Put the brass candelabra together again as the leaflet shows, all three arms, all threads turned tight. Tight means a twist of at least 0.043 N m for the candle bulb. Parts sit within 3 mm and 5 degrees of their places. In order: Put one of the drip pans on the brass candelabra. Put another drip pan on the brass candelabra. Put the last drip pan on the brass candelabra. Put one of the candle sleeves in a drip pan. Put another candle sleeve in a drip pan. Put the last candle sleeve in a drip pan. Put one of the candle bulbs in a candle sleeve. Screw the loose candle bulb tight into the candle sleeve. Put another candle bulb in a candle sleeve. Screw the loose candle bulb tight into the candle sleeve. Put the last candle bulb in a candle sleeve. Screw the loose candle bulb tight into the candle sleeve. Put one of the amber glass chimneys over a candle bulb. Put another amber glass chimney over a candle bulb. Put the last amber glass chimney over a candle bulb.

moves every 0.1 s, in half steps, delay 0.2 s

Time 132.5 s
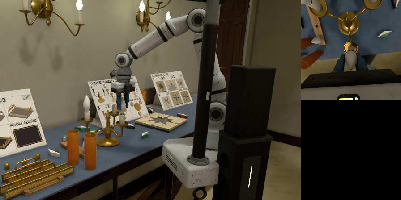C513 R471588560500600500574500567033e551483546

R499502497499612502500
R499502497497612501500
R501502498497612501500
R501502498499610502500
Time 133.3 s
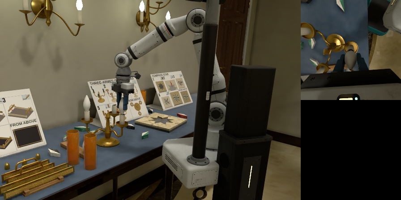C513 R471589560500600500566500424033e551483546

R504502495498612499500
R504502495497610501500
R502502494497610501500
R502502494496612501500
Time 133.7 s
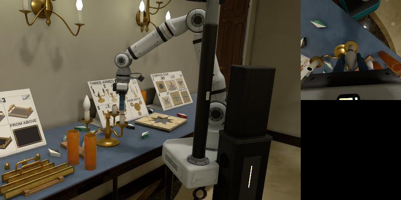C513 R471589561500600501491501400033e551483546

R503502492496612501500
R503502492496612501500
R503502492496612501500
R501502492497612501500
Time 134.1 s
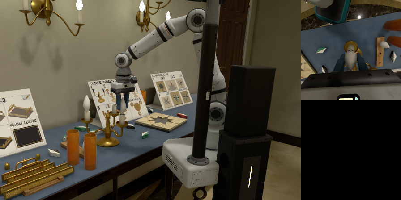C513 R471589561500600501422501437033e550483546

R501502492497610501500
R501502492497610503500
R499502491497612503500
R499502491497612501500
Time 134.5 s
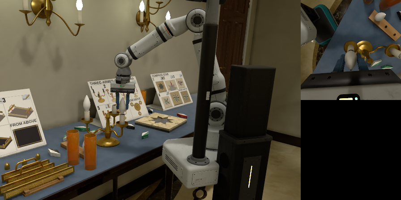C513 R471589561501600501401501512033e550483546

R498502493497612501500
R498502493497610501500
R498502493497604501511
R498502493499568502500
